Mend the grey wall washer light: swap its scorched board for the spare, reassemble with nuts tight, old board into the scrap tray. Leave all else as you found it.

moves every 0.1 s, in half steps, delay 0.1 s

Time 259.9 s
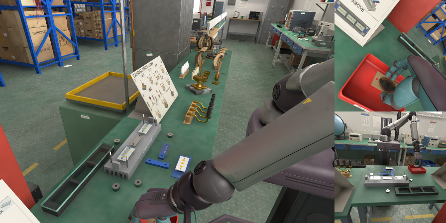C529 R495620319497600501404497526032t515522624i524569626m507569625r490543556l478542551e578501304

hold
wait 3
R500498504
hold
hold
R499500503
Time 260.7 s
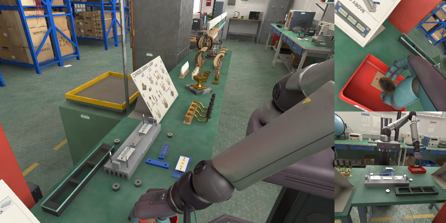C529 R494620319497600501403497526032t515522624i524569626m507569625r490543556l478542551e578501304

hold
hold
hold
R503512501
R505528502
R505540502
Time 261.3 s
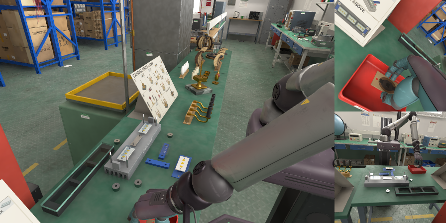C529 R494621319497600501403497526032t515522624i524569626m507569625r490543556l478542551e578502304

R505546502
R505544502
R506540503
R505526502
hold
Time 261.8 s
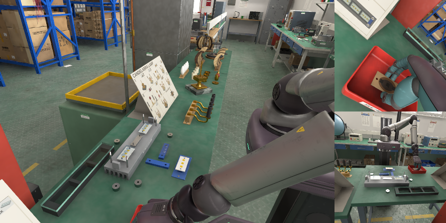C529 R495631319497600501403497526032t515522624i524569626m507569625r490543556l478542551e577511299

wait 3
Rt500506499i499497499m500498499
Rt500501500i500499500m500499500
Rt500498500i500502500m500502500
R501496502t500496500i500504500m500504500
R501476502t500495500i500508500m500507500r500499502l500499501
R502452503i500506500m500505500r500497503l501497503
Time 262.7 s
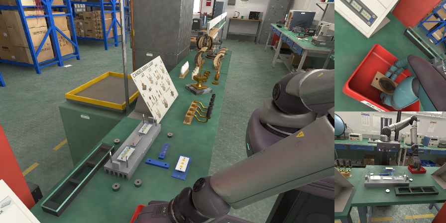C529 R495632319497600501403497526036t515520624i524571626m507571625r490543556l478542551e577512298

R502430508500494500500t500499500r500498506l501498505
R505420518501484502500r500499504
R511438540501454502500r500500503e501444536
R521464564502424499500i499499500r500500502l500501503e478478519
R529490582502402499500r500500502e443512504
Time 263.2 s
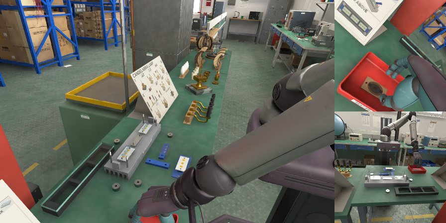C529 R496619321496600501401496516044t515517624i524577626m507576625r490540562l479539556e579500305

R535502588499392498500r500500502l500500503e404536500
R536506590499390498500r500500502e371550510
R536504590497390499500r500500502e348556527
R536504590497390499500r500500502e342560544
R535506593497390499500e346566556
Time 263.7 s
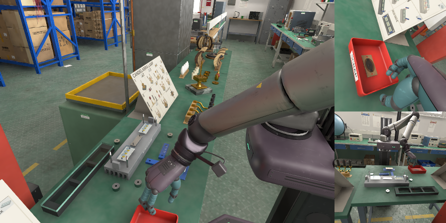C529 R502618339497600500418497443044t515517624i523576626m507576625r490540565l478539559e560506306

R533506593498390497500e361568563
R533506593498388496500e379570562
R533506593498388496500e399572561
R532506592499388498500e418550563
R532506592499390498500e435530561
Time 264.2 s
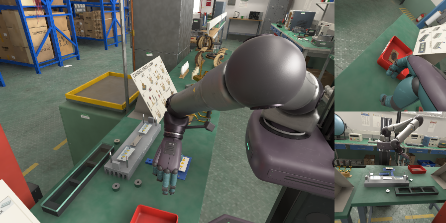C529 R509619358499600497486497401044t515517624i523576626m507576625r490540566l479539559e532520318

R531504593499388498500
R531506593499388498500
R530506591500388500500
R531506588500392500500e492540493
R528508583502398499500
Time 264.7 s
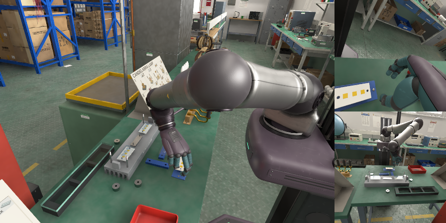C529 R516620377501600497562497422044t515517624i523576626m507576625r490540566l479539559e522526327

R522520565502418499500
R514530545502442499500
R507526526502468499500
hold
hold
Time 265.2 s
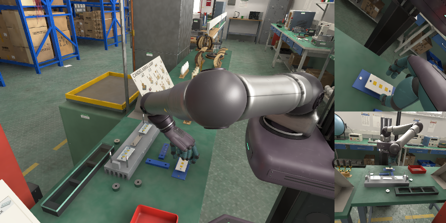C529 R520624389503600498594496465044t515517624i523576626m507576625r490540566l479539559e522533325

R501502502500498500500
hold
hold
R503510501t500498500i500502500m500502500
R505520502500498500500
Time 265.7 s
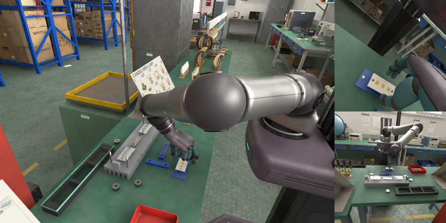C529 R520625390503600499594496467044t515517624i523576626m507576625r490540566l479539559e521534325

R505528502
R504530503499496503500
R504520503
R503510501
R503502501500500500500
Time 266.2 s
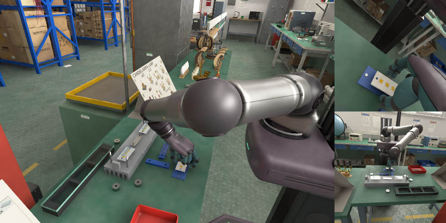C529 R520630390503600499595497469047t515516624i523578626m507578625r490540566l479539559e521537326

hold
hold
Rt500506500i500495500m500495500
hold
Ri500494500m500495500
Rt500504500i500494500m500495500
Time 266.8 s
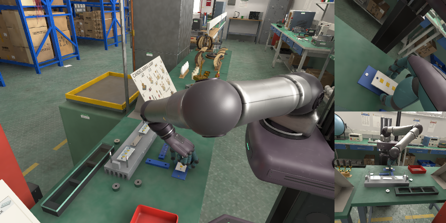C529 R520631390503600499595497469040t515519624i523574626m507575625r490540566l479539559e521537326

Rt500504500m500495500
Rt500500499i500499500m499500500
Rt500504499i500498499m500499499r500500499
Rt501509498i500496499m500498499r500500497l500500498
R503496501t501511498i500494498m500495498l501500497
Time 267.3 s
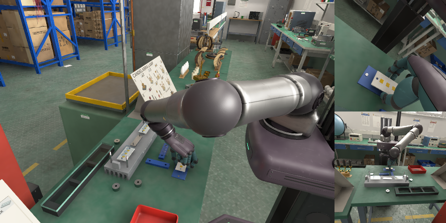C529 R520631390503600499595497469034t515521624i523570626m506571625r490540566l479539559e521537326

R501484502r500500497
R496468505t501510499i499494499m500495499r500500497l501501498
R473456517t501511498r500500497l501500498
R448454529r500500497l500500498e483492528
R422462545r500500497l500500498
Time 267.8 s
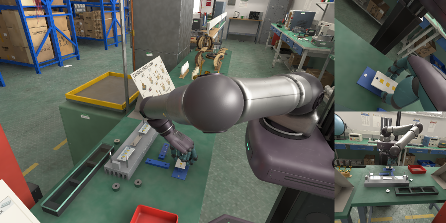C529 R519627390503600499595497469032t515523624i524570625m507570625r490540562l479540556e521534326

R407472551
R399478558t501510498r500501497l500501498
R397480557
R395480558
R395480558r499501499l500501499
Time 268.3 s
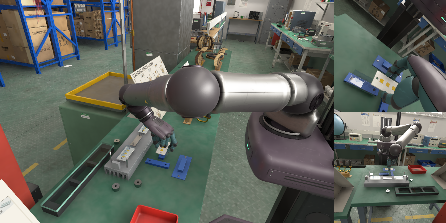C529 R499620401503600499595496469032t515523624i524570626m507570625r491541557l479541552e513536339

R397482557
R404484553501500502500e471508601
R426500543r500502499l500500499e478512588
R448514531
R475518516
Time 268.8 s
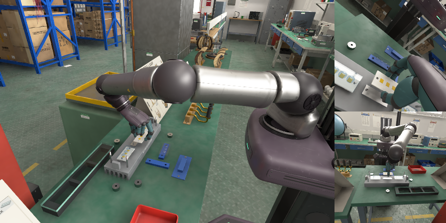C529 R478617412504600499595496469032t515523624i524570626m507570625r490542556l478542551e506538359

R490510506
hold
hold
hold
hold
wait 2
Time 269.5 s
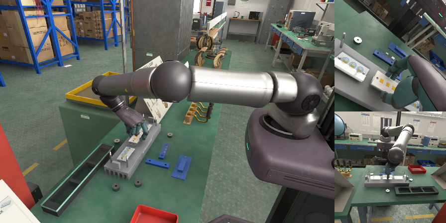C529 R474620414503600499595497469032t515523624i524570626m507570625r490543556l478541551e505540363

hold
R503500501500502500500
R503502501500504500500
R501508502
R501514502
R503512501
R503506501
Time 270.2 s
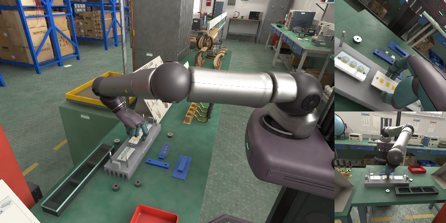C529 R474621414503600499594497467032t515523624i524570626m507570625r490543556l478541551e505541364

hold
hold
R503506501
R503512501
R503512501
hold
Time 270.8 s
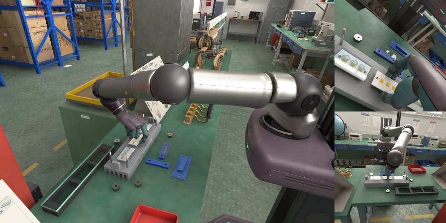C529 R474623414503600499595497467032t515523624i524570626m507570625r490543556l478541551e505542364

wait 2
Rt501508499i500495499m499496499
Rt500503500i500498500m500499500
Rt500499500i500501500m500501500
R503496501t500497500i500503500m500503500
R503476501501502502500t500495500i500505500m500505500
R505456502501510502500t500493500i500508500m500507500r500498504l500499504
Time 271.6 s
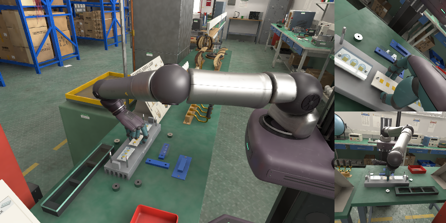C529 R474623414503600499594497467036t515521624i524572626m506572625r490543556l478541551e505543364

R514450501501536502500t500495500i500505500m500505500r500499503l500499503e503450519
R525462500498566501500t500498500r500498507l501498506e505434543
R534480499498592501500r500499504l500500503e508428555
R537496498498604501500r500500504l500500503e510438547
R538504495500608500500r500500502l500500502
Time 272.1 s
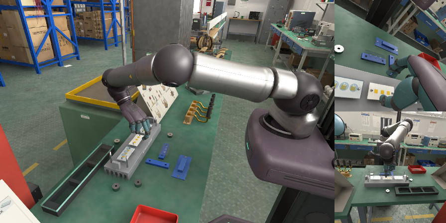C529 R478616414501600499574498433047t515516624i524578626m506578625r490541562l478540556e506532368

R538508495500610500500r500500502
R539508497500610500500r500500502
R541508496498610501500r500500502l501500501
R541508496498608501500r500499501
R538508495498608501500r500499501
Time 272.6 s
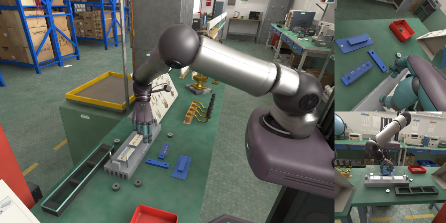C529 R485618413500600498502498400047t515516624i524578626m506578625r490541565l478540559e508522373

R538508495500608500500l500499501e516460484
R538508495500610500500e518462479
R541508496500610500500e520462471
R541508496500610500500e523462467
R541508496500608500500e523462460
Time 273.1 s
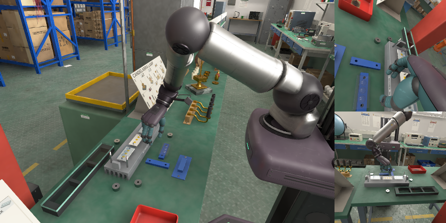C529 R493620411498600498429498430047t515516624i524578626m506578625r490540566l478539560e512513370

R539508497500608500500e524464452
R539508497500608500500e526468444
R538510495500606500500e528474434
R534514495502590499500
R528518496502570499500
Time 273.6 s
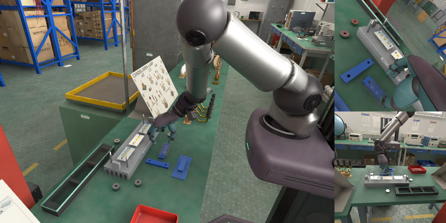C529 R501622410498600499400498502047t515516624i524578626m506578625r490540566l478539560e518506360

R518514499503542501500
hold
hold
hold
R501500502500500500500
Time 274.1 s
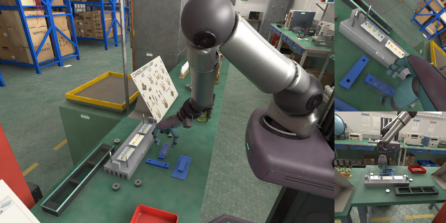C529 R504625410498600501404497527047t515516624i524578626m506578625r490540566l478539560e519505353

hold
R500506500
R500518500500498500500
R500530500500496500500
R501536502500494500500
R501530502
hold
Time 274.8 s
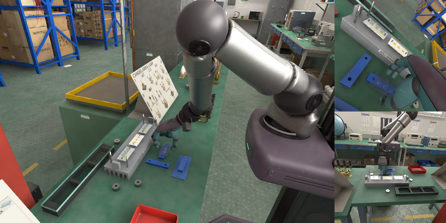C529 R503628410498600501403498526047t515516624i524578626m506578625r490540566l478539560e517510354

R503506501
hold
hold
Rt500510500i500494500m500489500
hold
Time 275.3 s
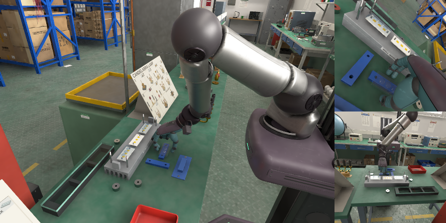C529 R503631410498600501403498524047t515516625i524578626m506578625r490540566l478539560e515513354

Rt500505500i500494500m500495500
Rt500499500i500494500
Rt500504499i500498499m500497499
Rt501509498i499497499m500494499r500500497l501501498
Rt501514497i499497499m500493498
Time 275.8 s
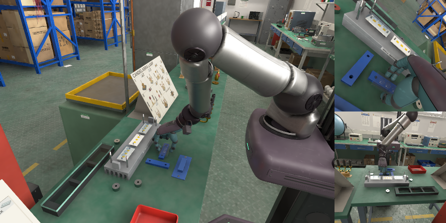C529 R503631410498600501403498524033t515522625i524570625m506570625r490540566l478539560e515513354

Rt501512497i499496499r500500497l501501497
R503490501i500495499r500500497l501500497
R500474500t500511498i500494499r500500497e513476495
R487454501498502501500r500500497l500500498e527450492
R465436499500506500500r500500497l500500498e548426487
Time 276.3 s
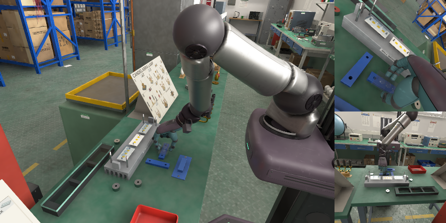C529 R503629410498600501403498524032t515523624i524570625m507570625r490540561l479539555e516511354

R438432500500508500500e556420490
R412438505500510500500i499496499r500501497l500501498e550430500
R396452514500508500500e532454512
R387466524500506500500e512476525
R400486526r499501499l500501498e493498529
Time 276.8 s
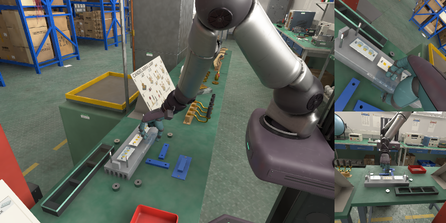C529 R487617411498600500404498530032t515523624i523570625m507570625r490541557l479541553e525497353

R425508521501502502500e480518522
R455518514501502502500e476526511
R481516506r500502499
hold
hold
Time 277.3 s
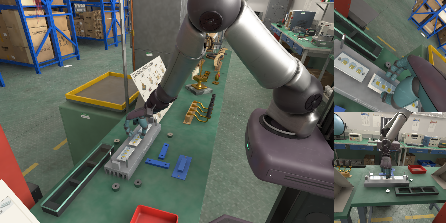C529 R474618414498600501405498531032t515523624i523570625m507570625r490542556l478541551e522499357

hold
R503504501
R503508501
R502512499
R502512499
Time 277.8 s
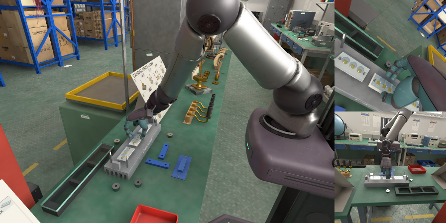C529 R474620414498600501405498531032t515523624i523570625m507570625r490543556l478541551e522500357

R503508501
hold
hold
R503500501
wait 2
R501502502
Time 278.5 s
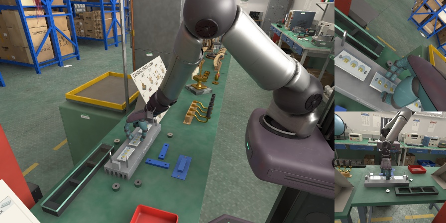C529 R474621414498600501405497531032t515523624i523570625m507570625r490543556l478541551e521502357

R501506502
hold
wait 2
Rt501509498i500497499m499495498
R503500501500498500500t500503500i500499500m500498500
Rt500499500i500501500m500501500
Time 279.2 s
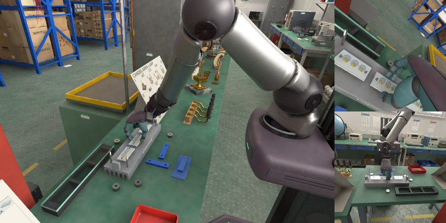C529 R474622414498600501405498531032t515523624i523570625m507570625r490543556l478541551e520503357

R502496499500500500500t500497500i500503500m501503500
R499482494t500495500i500505500m500505500
R492468482t500483500i500516500m500518500r500498503l500500503
R477462454r500497504l500499503
R460464424t500489500i500511500m500511500r500499505l501498506e538466465
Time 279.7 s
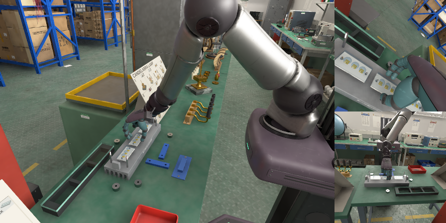C529 R473620413498600501405498531046t515516625i524577625m507577626r490543556l478541551e522500356

R446468402r500499503l500499503
R441470393
R436470393r500500502l500500502
R433470400r500500502
R420472409
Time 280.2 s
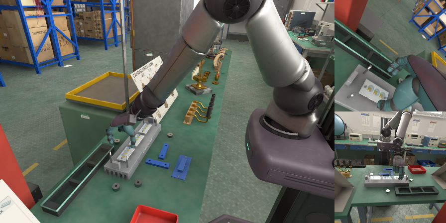C529 R462613394498600501405498531068t515505625i524588625m507588626r490540562l478540556e530493350

R407476423r500500502l500500502
R395482442r500500502
R393492459r500500502
R410520474r500500502l501499501
R436552483
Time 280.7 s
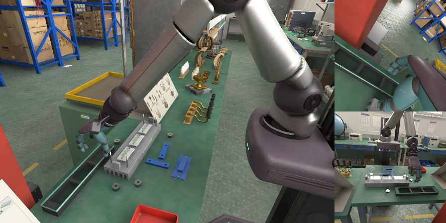C529 R442610378498600501405498531068t515505625i524588625m507588626r490541565l478540559e527491365

R466568489
R485566494
R497542499
R501520502
R503504501
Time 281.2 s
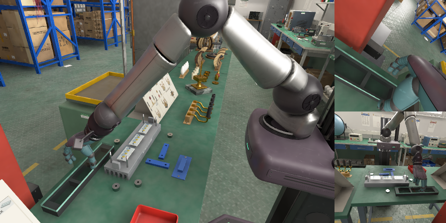C529 R433621375498600501405498531068t515505625i524588625m507588626r490540566l479539560e519503363

hold
hold
hold
R503512501
R503526501
